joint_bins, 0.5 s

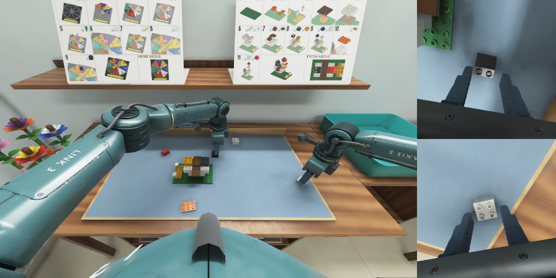R joints 90 73 -107 108 -96 74 -2, 407 -370 52, 0 -1 -100, 62 -79 1, 41. L joints 86 -6 -104 44 96 -78 -41, 559 -37 53, 0 0 -100, 100 -3 0, 41. Torso joints 335. Base. Head 0 42. Camera 113 0 510, 74 0 -67, 0 -100 0

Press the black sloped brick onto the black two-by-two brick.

128 128 128 128 128 128 128 94 123 129 127 129 124 133 131 96 128 128 128 128 128 128
